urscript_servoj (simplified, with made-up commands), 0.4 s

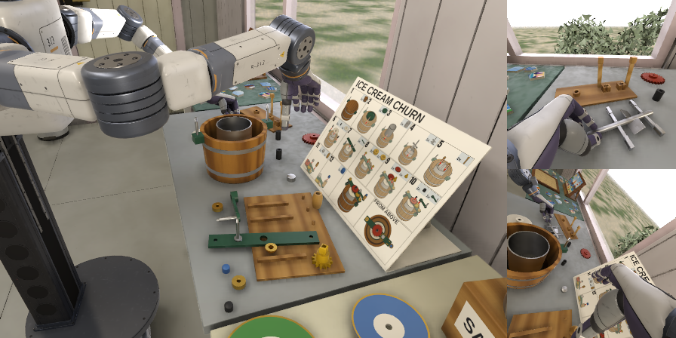R joints 92 40 -87 75 106 -60 -25, 659 -163 1013, 0 0 -100, 54 84 0, 96, tips 15 -12 123, 21 106 124, 4 106 125, -13 107 122, -28 104 102. L joints 75 68 -114 97 0 -22 143, 583 346 783, 31 -50 -81, -87 -49 -4, 0, tips 18 -33 124, 16 -53 125, 6 -44 68, -10 -40 60, -21 -40 55. Torso joints 668. Base. Camera 431 -895 1341, 15 83 -53, 98 -18 0
right: servoj([1.6139, 0.6914, -1.5242, 1.3067, 1.8434, -1.0553, -0.4421])
right: rq_move(0)
right: set_thumb([0.015, -0.012, 0.123])
right: set_index([0.021, 0.106, 0.124])
right: set_middle([0.004, 0.106, 0.125])
right: set_ring([-0.013, 0.107, 0.122])
right: set_little([-0.028, 0.104, 0.102])
left: servoj([1.3082, 1.1848, -1.9963, 1.7010, 0.0028, -0.3780, 2.4927])
left: rq_move(254)
left: set_thumb([0.018, -0.033, 0.124])
left: set_index([0.016, -0.053, 0.125])
left: set_middle([0.006, -0.044, 0.068])
left: set_ring([-0.010, -0.040, 0.060])
left: set_little([-0.021, -0.040, 0.055])
set_torso([0.668])
set_base([0.000, 0.000, 0.0000])

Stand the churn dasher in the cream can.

left: servoj([1.3854, 1.1724, -2.0640, 1.7193, 0.0989, -0.4177, 2.4043])
left: set_thumb([0.016, -0.048, 0.120])
left: set_index([0.019, -0.041, 0.120])
left: set_middle([0.006, -0.044, 0.064])
left: set_ring([-0.010, -0.040, 0.058])
left: set_little([-0.021, -0.041, 0.052])
set_base([0.000, 0.000, -0.0001])
